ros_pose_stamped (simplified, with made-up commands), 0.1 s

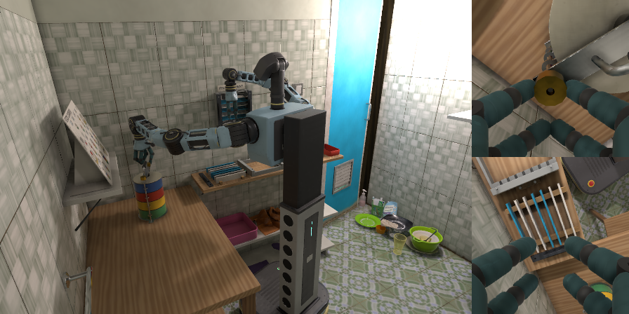R 404 -20 450, 0 0 -100, -80 60 1, 22, tips 19 -19 131, 19 19 131, -19 19 131, -19 -19 131. L 580 452 256, 0 0 -100, -43 90 0, 20, tips 19 18 130, 19 -18 131, -19 -6 127, -19 7 127. Base. Camera -806 987 817, 71 -60 -37, -66 -75 -5
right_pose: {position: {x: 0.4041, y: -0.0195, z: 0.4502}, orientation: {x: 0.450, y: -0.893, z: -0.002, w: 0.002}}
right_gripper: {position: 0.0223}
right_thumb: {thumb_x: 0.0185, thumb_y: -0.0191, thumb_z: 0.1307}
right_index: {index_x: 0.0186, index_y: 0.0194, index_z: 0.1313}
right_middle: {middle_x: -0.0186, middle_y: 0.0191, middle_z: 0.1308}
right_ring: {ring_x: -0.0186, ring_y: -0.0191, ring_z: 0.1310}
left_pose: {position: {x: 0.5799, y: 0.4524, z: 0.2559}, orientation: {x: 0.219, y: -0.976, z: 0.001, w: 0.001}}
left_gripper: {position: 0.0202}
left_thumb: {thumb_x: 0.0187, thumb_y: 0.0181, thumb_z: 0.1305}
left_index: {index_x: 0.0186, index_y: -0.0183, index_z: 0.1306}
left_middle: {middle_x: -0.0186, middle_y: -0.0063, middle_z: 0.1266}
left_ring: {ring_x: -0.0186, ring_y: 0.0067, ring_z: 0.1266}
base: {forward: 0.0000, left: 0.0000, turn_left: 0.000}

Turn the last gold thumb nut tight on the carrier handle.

right_pose: {position: {x: 0.4039, y: -0.0198, z: 0.4503}, orientation: {x: 0.450, y: -0.893, z: -0.002, w: 0.002}}
right_thumb: {thumb_x: 0.0185, thumb_y: -0.0199, thumb_z: 0.1308}
right_middle: {middle_x: -0.0186, middle_y: 0.0185, middle_z: 0.1308}
right_ring: {ring_x: -0.0186, ring_y: -0.0195, ring_z: 0.1310}
left_pose: {position: {x: 0.5816, y: 0.4415, z: 0.2563}, orientation: {x: -0.060, y: -0.998, z: 0.001, w: 0.002}}
left_gripper: {position: 0.0043}
left_thumb: {thumb_x: 0.0187, thumb_y: -0.0054, thumb_z: 0.1195}
left_index: {index_x: 0.0186, index_y: 0.0171, index_z: 0.1107}
left_middle: {middle_x: -0.0186, middle_y: 0.0147, middle_z: 0.1133}
left_ring: {ring_x: -0.0186, ring_y: -0.0148, ring_z: 0.1133}
